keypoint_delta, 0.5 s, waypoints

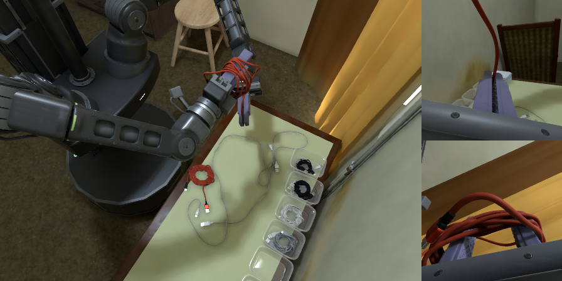R 79 537 515, 58 -14 80, 6 -98 -21, 48. L 98 746 480, -5 5 -100, -94 33 7, 3. Camera 1045, 0 87 48, 100 0 0

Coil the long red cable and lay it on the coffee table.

R486500516546505460539496458 L448404571570498500546482507
